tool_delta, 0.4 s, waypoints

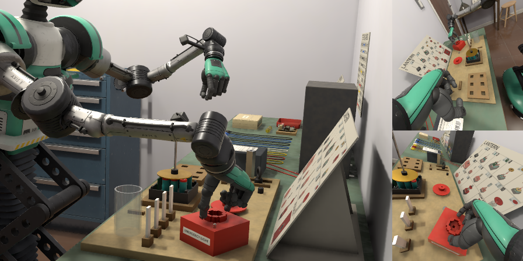R 57 347 965, -21 95 24, 74 0 67, 34, tips 15 13 124, 15 80 125, 7 43 74, -10 40 66, -22 39 59. L 37 202 1535, -17 99 -4, -23 0 97, 16, tips 17 -25 107, 17 -69 108, 6 -44 74, -10 -40 66, -21 -39 60. Base. Camera 438, 1 19 98, 100 -4 0

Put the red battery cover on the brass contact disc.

R498500508500500500499t500500500i500501500m500500500r500500499l500500499 L500500500500500500501t500500501i500501500m500500500r500500500l501500500 B500500500
